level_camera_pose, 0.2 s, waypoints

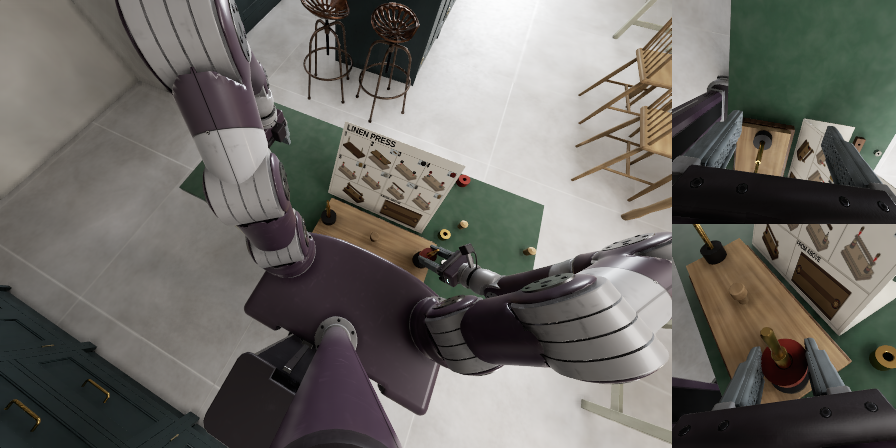R 303 721 171, -47 67 58, 78 1 63, 47. L -177 546 442, 0 100 0, 44 0 90, 92. Base. Camera 856, 0 93 36, 100 0 0
R576680293453567558578501563047 L456637361500600500544500590092 B500500500

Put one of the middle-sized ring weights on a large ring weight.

R576682293453567558578501563037
